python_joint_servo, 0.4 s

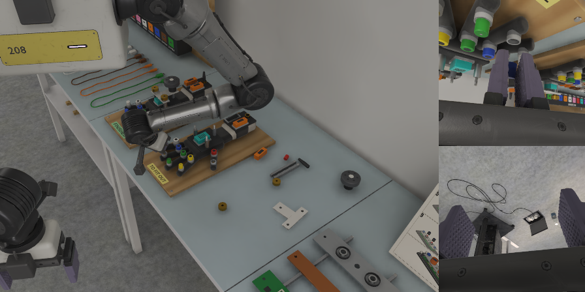R joints 69 13 -76 89 69 -98 72, 518 13 336, 0 0 -100, 0 100 0, 94. L joints -12 41 -78 125 20 -104 -130, -52 192 85, -45 29 -85, -54 -84 0, 12. Torso joints 542. Base. Camera 936 260 958, -74 8 -67, 12 99 -1
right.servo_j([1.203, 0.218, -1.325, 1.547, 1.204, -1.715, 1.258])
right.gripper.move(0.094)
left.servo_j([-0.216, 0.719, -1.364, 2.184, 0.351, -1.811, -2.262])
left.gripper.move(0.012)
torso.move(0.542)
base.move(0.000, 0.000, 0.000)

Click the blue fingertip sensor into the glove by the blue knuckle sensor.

left.servo_j([-0.195, 0.683, -1.384, 2.090, 0.368, -1.805, -2.307])
left.gripper.move(0.000)
